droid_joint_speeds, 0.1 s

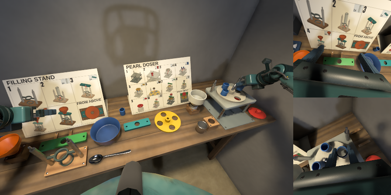R joints 60 63 -56 51 -96 47 -13, 613 -605 174, 66 -6 -75, -10 -100 -1, 32. L joints -2 51 14 129 -138 81 25, 451 382 225, 70 4 -71, 5 -100 -1, 110. Torso joints 442. Base. Camera 113 -8 577, 74 -7 -67, -10 -99 0

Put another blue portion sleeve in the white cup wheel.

[-0.07, -0.01, 0.00, 0.00, 0.02, -0.07, 0.00, 0.81, 0.00, 0.00, -0.01, 0.00, 0.00, 0.00, 0.00, 0.00, 0.000, 0.000, 0.000, 0.00]
